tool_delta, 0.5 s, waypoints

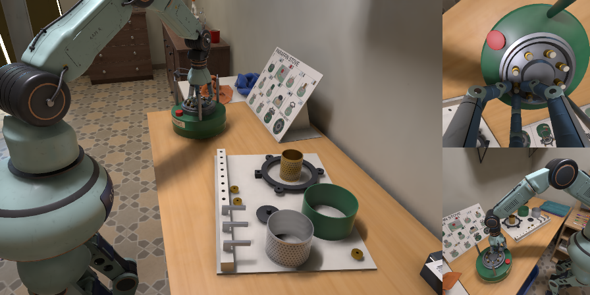R -88 515 1160, -1 100 1, 68 0 73, 19, tips 0 -17 146, 15 8 146, -15 9 146. Base. Camera 644, 0 53 85, 100 1 0

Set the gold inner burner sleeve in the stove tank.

R501500488500500500503t500500500i501501501m499500500 B500500500
